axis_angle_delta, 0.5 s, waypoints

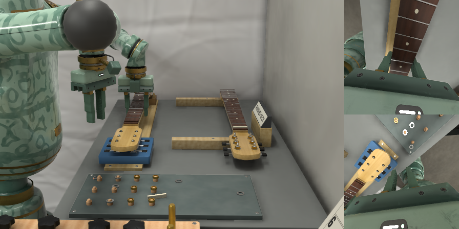R 281 -107 139, 0 0 -100, -51 -86 0, 26. L 343 254 42, 0 0 -100, 100 0 0, 47. Base. Camera 502 -1183 469, -3 96 -29, 100 3 -1

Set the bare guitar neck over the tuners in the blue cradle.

right position: 0.0 0.0 0.0
left position: 0.0 0.0 -0.9; rotation: -0.68 -0.32 0.66 0.4; gripper: 3.7
base: 0.0 0.0 0.0
